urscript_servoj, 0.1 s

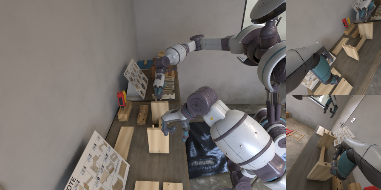R joints 87 58 -84 113 101 -44 -29, 601 -110 1051, 4 16 -99, 27 95 16, 0, tips 24 45 133, 27 68 135, 9 55 81. L joints 23 58 7 131 69 -88 9, 517 354 1136, 0 0 -100, -89 45 0, 41, tips 22 -16 154, 22 -100 155, 9 -54 93. Torso joints 545. Base. Camera 531 980 1704, 15 -86 -49, -99 -12 -9
servoj([1.5128, 1.0159, -1.4707, 1.9684, 1.7554, -0.7596, -0.5054]) # right
rq_move(255) # right
set_thumb([0.024, 0.045, 0.133]) # right
set_index([0.027, 0.068, 0.135]) # right
set_middle([0.009, 0.055, 0.081]) # right
servoj([0.4024, 1.0094, 0.1250, 2.2780, 1.2028, -1.5314, 0.1512]) # left
rq_move(167) # left
set_thumb([0.022, -0.016, 0.154]) # left
set_index([0.022, -0.100, 0.155]) # left
set_middle([0.009, -0.054, 0.093]) # left
set_torso([0.545])
set_base([0.000, 0.000, 0.0000])

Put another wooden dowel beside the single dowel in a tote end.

servoj([1.5037, 1.0280, -1.4750, 1.9925, 1.7367, -0.7480, -0.4907]) # right
rq_move(254) # right
set_thumb([0.025, 0.048, 0.132]) # right
set_index([0.028, 0.064, 0.133]) # right
set_thumb([0.022, -0.015, 0.154]) # left
